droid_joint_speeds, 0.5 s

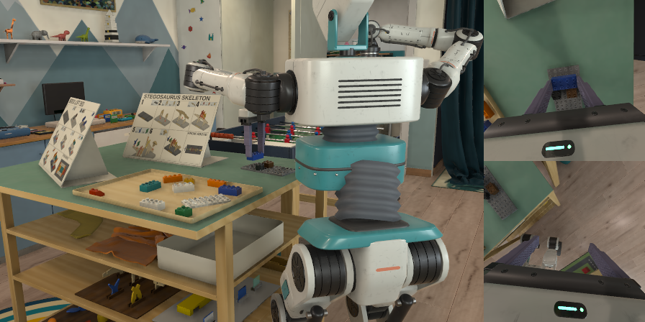R joints 127 52 -99 114 -61 99 -116, 369 -218 232, 0 0 -100, -2 -100 0, 128. L joints 98 29 -102 82 -81 83 90, 528 149 61, 0 0 -100, 61 -79 0, 62. Torso joints 249. Base. Camera -1087 533 394, 96 -20 -22, -21 -98 -2

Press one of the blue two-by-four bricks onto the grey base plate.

[0.00, 0.00, 0.00, 0.00, 0.00, 0.00, 0.00, 0.00, -0.07, -0.01, -0.03, 0.00, -0.05, -0.07, 0.01, 0.60, 0.000, 0.000, 0.000, 0.000]
